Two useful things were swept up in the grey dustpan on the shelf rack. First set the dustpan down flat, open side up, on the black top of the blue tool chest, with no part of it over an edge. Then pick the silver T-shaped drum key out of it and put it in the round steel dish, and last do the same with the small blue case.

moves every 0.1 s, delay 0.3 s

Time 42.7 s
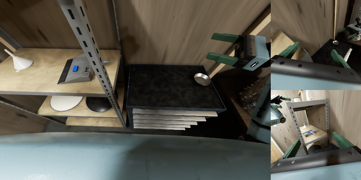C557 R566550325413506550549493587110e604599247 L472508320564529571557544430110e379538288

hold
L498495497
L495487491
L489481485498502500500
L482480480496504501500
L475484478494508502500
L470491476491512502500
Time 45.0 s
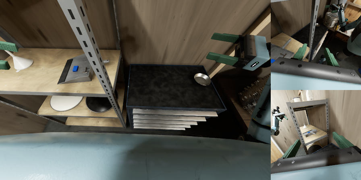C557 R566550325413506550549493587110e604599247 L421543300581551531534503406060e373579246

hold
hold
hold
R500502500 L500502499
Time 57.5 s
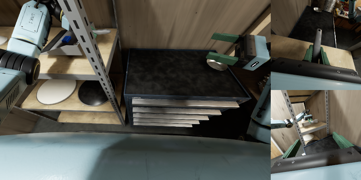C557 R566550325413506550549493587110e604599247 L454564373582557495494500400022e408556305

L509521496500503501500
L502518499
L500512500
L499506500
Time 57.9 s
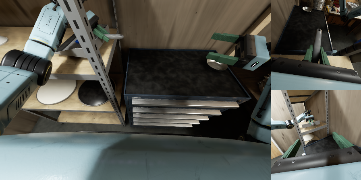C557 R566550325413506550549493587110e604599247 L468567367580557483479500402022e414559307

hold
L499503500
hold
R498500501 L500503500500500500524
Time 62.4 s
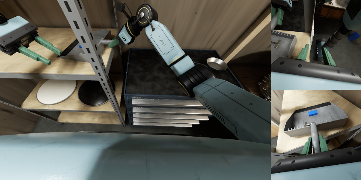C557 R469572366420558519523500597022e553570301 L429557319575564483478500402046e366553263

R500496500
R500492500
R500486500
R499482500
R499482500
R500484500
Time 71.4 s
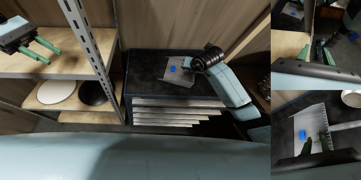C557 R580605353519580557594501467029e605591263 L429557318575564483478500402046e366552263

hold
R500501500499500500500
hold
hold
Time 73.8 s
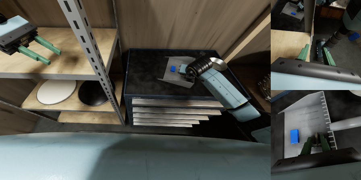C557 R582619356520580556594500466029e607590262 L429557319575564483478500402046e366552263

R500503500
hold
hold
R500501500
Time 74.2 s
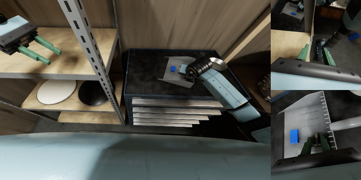C557 R582619356520580557594500466029e607590262 L429557319575564483478500402046e366552264

R500498500
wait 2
R500500500500500500493
hold
R500500500500500500493
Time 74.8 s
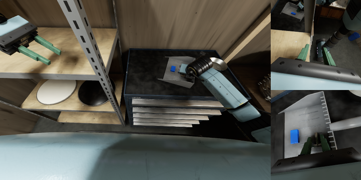C557 R582618356520580556594500466029e607589262 L429557318575564483478500402046e366552263

hold
R500500500500500500494
hold
R500500500500500500497
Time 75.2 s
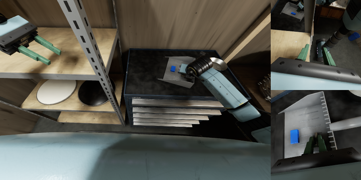C557 R582618356520580556594500466015e607589262 L429557319575564483478500402046e366552263

hold
R500499500
R500493500
R500485499
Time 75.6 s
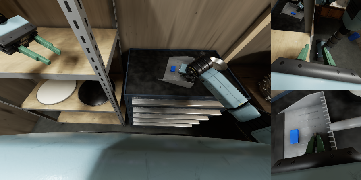C557 R582618356520580556594500466008e607589262 L429557319575564483478500402046e366552263

R500477498
R499474497
R499483497
hold
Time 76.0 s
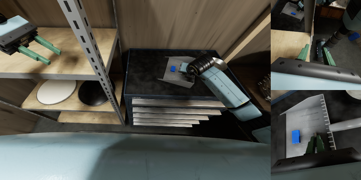C557 R582615356520580556594500466007e608589263 L429557319575564483478500402046e366552263

R500500500
hold
R500498502
R502490508500499500500
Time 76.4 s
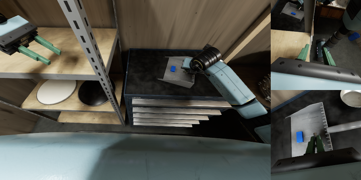C557 R582608355520580556594500466007e609587264 L429557319575564483478500402046e366552263

R506482515500497500500
R516480521500497500500
R528482525500498500500
R539489524
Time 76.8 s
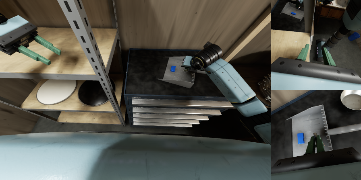C557 R583605358519580557595500468007e609586266 L429557319575564483478500402046e366552264

R547496522
R550502519500501500500
R551506517500502500500
R551509515
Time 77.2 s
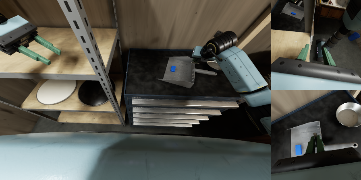C557 R599599369518580557595500470007e612578271 L429557319575564483478500402046e366552263

R551510513500502499500
R546510511500503499500
R539509509
R529507507501501500500
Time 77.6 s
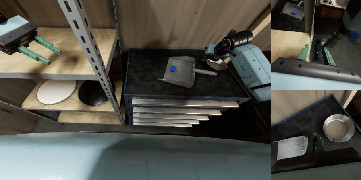C557 R619602375519580557595500468007e614575271 L429557319575564483478500402046e366552263

R521505505
R512503503500501500500
R505501501
R501500500
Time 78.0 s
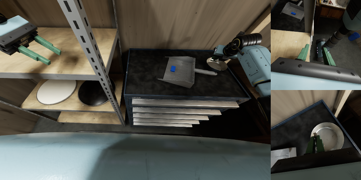C557 R635605379520580557594500466007e614571274 L429557319575564483478500402046e366552263

hold
hold
R502510501
R503520501
R502525501
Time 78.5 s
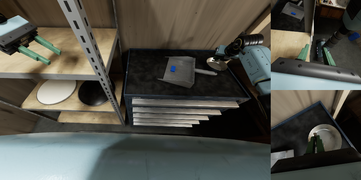C557 R637606379521580556594501465007e614570275 L429557319575564483478500402046e366552263

R502523501
R501517500500500499500
R500511500500500499512
R500505500
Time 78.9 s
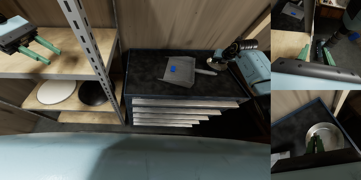C557 R638614380521580556594501465007e612572276 L429557319575564483478500402046e366552263

hold
hold
hold
hold
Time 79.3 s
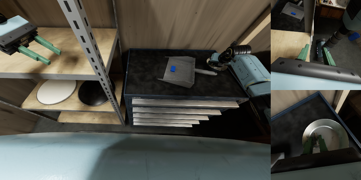C557 R638618380521580556594500465019e611573276 L429557319575564483478500402046e366552263

R499490498
R496480496
R487475495e505500495
R477475494499501501510e502502496
R466477494498501501500
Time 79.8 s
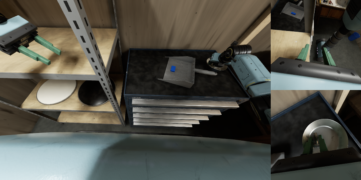C557 R638617379522580556594500465019e612573275 L429557318575564483478500402046e366552263

R458480494498501500518
R452485493498501500500
R449489493498501500510
R450493492498500501500
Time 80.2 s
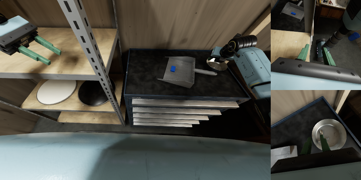C557 R629606377521581555593500464029e614573273 L429557319575564483478500402046e366552263

R449496491498499501500
R449500490498499501500e489505507
R450504489498499501500e491503507
R451507488498499501500e493501507
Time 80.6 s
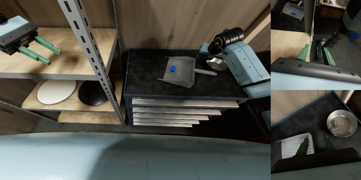C557 R607601373522582552593499463050e610576275 L429557318575564483478500402046e366552263

R453510488498498501500e492501507
R459511489498498502500e491502506
R464510491e493499506
R472508493e494499505
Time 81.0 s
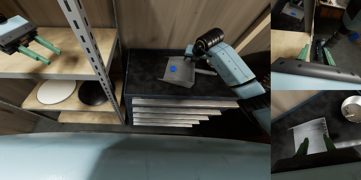C557 R582602368520584550594499465050e605577279 L429556318575564483478500402046e366552264

R480506494499499501500
R489504496
R496502499
R499501500
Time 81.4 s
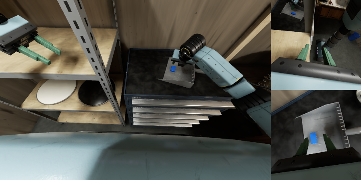C557 R567606364518585549594500466050e602578281 L429557319575564483478500402046e366552263

R500500500
hold
hold
R500509505500502500500
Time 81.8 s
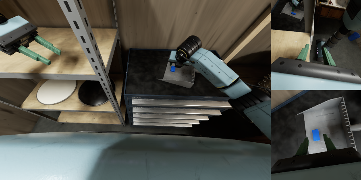C557 R565607364517586548594500467050e601578281 L429557319575564483478500402046e366552263

R501518510500504500500e494500505
R502522510500504500500e497497505
R502520508e497499503
R501516505
R500511503500500500500
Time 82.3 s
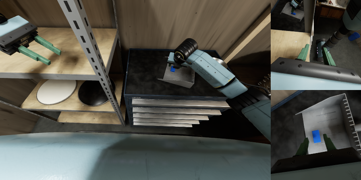C557 R566612366519586548593500463050e600579282 L429557318575564483478500402046e366552263

R500505502
hold
hold
R501500500500500500493
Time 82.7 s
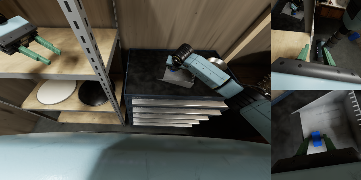C557 R566619369519586547592500462050e599579283 L429557319575564483478500402046e366552263

hold
R500500500500500500493
hold
R500500499500500500493
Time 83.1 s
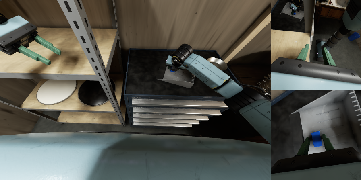C557 R566619369519586547593500462043e599579283 L429557319575564483478500402046e366552263

hold
R500500500500500500493
hold
R500499500
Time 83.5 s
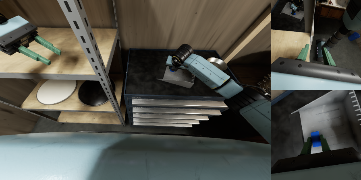C557 R566619368519586547593500462029e599579282 L429557319575564483478500402046e366552263

R500493500
R500485500500500500493
R499477499500500500504
R499474497
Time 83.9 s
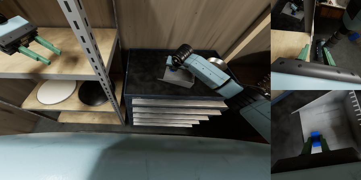C557 R566619368519586547593500462027e599579282 L429557319575564483478500402046e366552263

R499482497
hold
hold
hold
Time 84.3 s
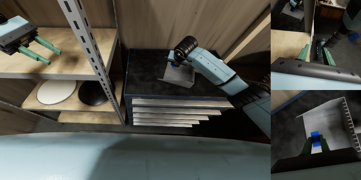C557 R566609368519586548593500462027e600576284 L429557319575564483478500402046e366552263

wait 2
R510496502
R522491505500499500500
R533488507500498500500
R539489507500497500500
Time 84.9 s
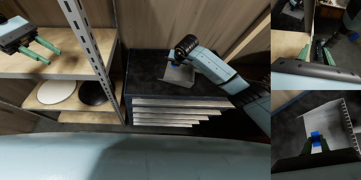C557 R566608368519586547593500462027e600576284 L429557319575564483478500402046e366552263

R544489507500497500500
R548490507500497500500
R550493507500498500500
R550496507500498500500
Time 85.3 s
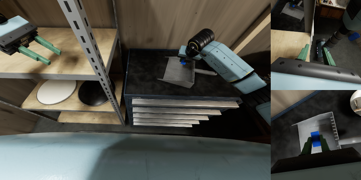C557 R581603370518586548594500465027e607572281 L429557319575564483478500402046e366552263

R550498506500498500500
R551500505500498500500
R551503504500498500500
R551504503500498500500
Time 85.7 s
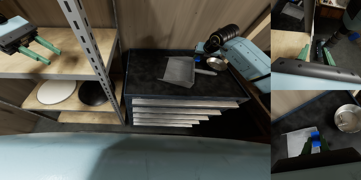C557 R603601373516586549595500469027e615567277 L429557319575564483478500402046e366552263

R549506502500497500500
R548507501
R543508501500498499500
R537507500
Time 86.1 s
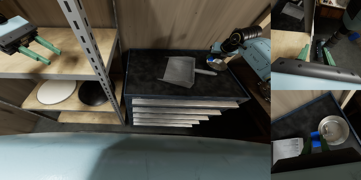C557 R626602375514586549596501472027e619563274 L429557319575564483478500402046e366552263

R528506500
R519504500500499500500
R511502500
R505501500
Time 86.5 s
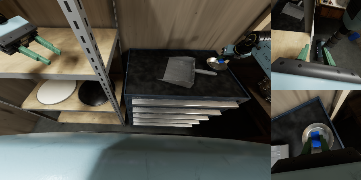C557 R645606375513586550597500475027e619560275 L429557319575564483478500402046e366552263

hold
hold
R500510501
R500521502
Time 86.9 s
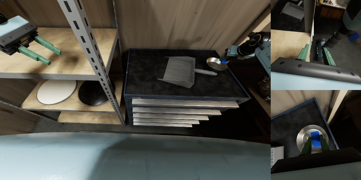C557 R648606375512586550597500476027e619560276 L429557319575564483478500402046e366552263

R500525502
R501522501
R500516501
R500511500500500499510
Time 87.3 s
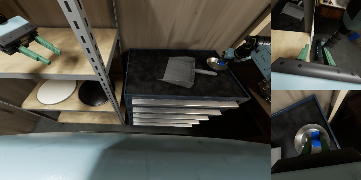C557 R648613376512586550597500476027e616562278 L429557318575564483478500402046e366552263

R500505500500500499509
R500501500500500500500
R500500500
hold
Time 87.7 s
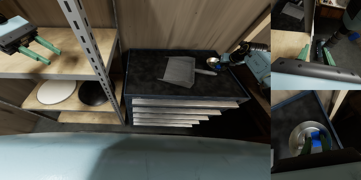C557 R648619376513586550597500475036e614563279 L429557319575564483478500402046e366552263

hold
R499491498
R498482495
R498475490
R497472485500500500510
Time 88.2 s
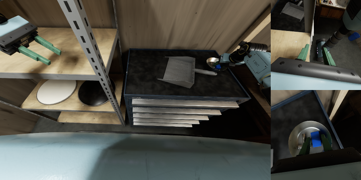C557 R648619376513586550597500475036e614563279 L429557319575564483478500402046e366552263

R496468479
R494467473500500501519
R493470471
R493475472
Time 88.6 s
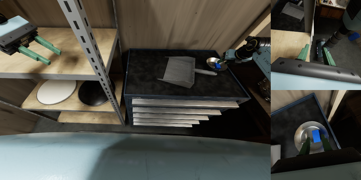C557 R647608372513586550597500476037e621561272 L429557319575564483478500402046e366552263

R494481475
R496486480
R498493489
R499498497
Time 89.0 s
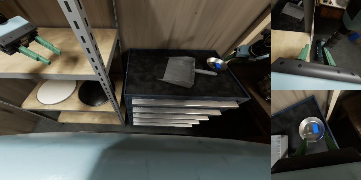C557 R644594358513585550597500476056e632555256 L429557319575564483478500402046e366553263

hold
hold
hold
hold
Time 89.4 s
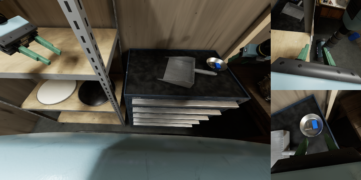C557 R642591354513586550597500476056e633553253 L429557319575564483478500402046e366553263

hold
R501500501
hold
hold
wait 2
